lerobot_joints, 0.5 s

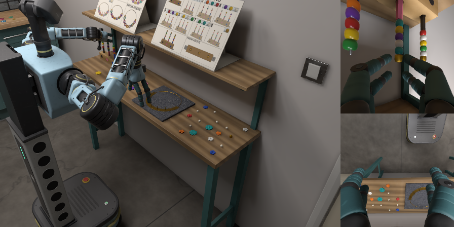R joints 64 111 -27 135 125 -108 -54, 252 -350 1071, 0 0 -100, 0 100 0, 112, tips 19 -66 131, 19 66 131, -19 66 131, -19 -66 131. L joints 83 71 -88 97 -154 60 169, 637 484 974, 74 48 -47, -54 84 -1, 18, tips 18 17 131, 19 -17 131, -19 -18 131, -19 17 131. Torso joints 633. Base. Camera -330 -1190 1706, 55 60 -58, 74 -68 1
{"right_j1.pos": 63.7, "right_j2.pos": 110.6, "right_j3.pos": -27.2, "right_j4.pos": 135.4, "right_j5.pos": 125.0, "right_j6.pos": -108.4, "right_j7.pos": -54.1, "right_grip.pos": 100, "right_thumb_x.pos": 18.5, "right_thumb_y.pos": -65.9, "right_thumb_z.pos": 131.1, "right_index_x.pos": 18.6, "right_index_y.pos": 65.7, "right_index_z.pos": 131.2, "right_middle_x.pos": -18.6, "right_middle_y.pos": 65.7, "right_middle_z.pos": 131.2, "right_ring_x.pos": -18.6, "right_ring_y.pos": -65.8, "right_ring_z.pos": 131.2, "left_j1.pos": 82.6, "left_j2.pos": 70.9, "left_j3.pos": -88.4, "left_j4.pos": 96.7, "left_j5.pos": -153.5, "left_j6.pos": 59.9, "left_j7.pos": 169.5, "left_grip.pos": 16, "left_thumb_x.pos": 18.3, "left_thumb_y.pos": 17.0, "left_thumb_z.pos": 130.7, "left_index_x.pos": 18.6, "left_index_y.pos": -17.4, "left_index_z.pos": 131.2, "left_middle_x.pos": -18.6, "left_middle_y.pos": -17.8, "left_middle_z.pos": 130.7, "left_ring_x.pos": -18.6, "left_ring_y.pos": 17.4, "left_ring_z.pos": 131.0, "t1.pos": 632.8, "forward.pos": 0.0, "left.pos": 0.0, "turn_left.pos": 0.0}

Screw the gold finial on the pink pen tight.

{"right_j1.pos": 63.7, "right_j2.pos": 110.5, "right_j3.pos": -27.1, "right_j4.pos": 135.3, "right_j5.pos": 125.1, "right_j6.pos": -108.5, "right_j7.pos": -54.0, "right_grip.pos": 100, "right_thumb_x.pos": 18.5, "right_thumb_y.pos": -65.8, "right_thumb_z.pos": 131.2, "right_index_x.pos": 18.6, "right_index_y.pos": 65.7, "right_index_z.pos": 131.2, "right_middle_x.pos": -18.6, "right_middle_y.pos": 65.7, "right_middle_z.pos": 131.2, "right_ring_x.pos": -18.6, "right_ring_y.pos": -65.7, "right_ring_z.pos": 131.2, "left_j1.pos": 83.9, "left_j2.pos": 69.5, "left_j3.pos": -89.6, "left_j4.pos": 96.0, "left_j5.pos": -154.0, "left_j6.pos": 63.1, "left_j7.pos": 171.3, "left_grip.pos": 0, "left_thumb_x.pos": 18.3, "left_thumb_y.pos": 13.6, "left_thumb_z.pos": 130.9, "left_index_x.pos": 18.6, "left_index_y.pos": -13.1, "left_index_z.pos": 130.9, "left_middle_x.pos": -18.6, "left_middle_y.pos": -10.6, "left_middle_z.pos": 130.7, "left_ring_x.pos": -18.6, "left_ring_y.pos": 10.1, "left_ring_z.pos": 131.0, "t1.pos": 632.0, "forward.pos": 0.1, "left.pos": 0.1, "turn_left.pos": 0.0}
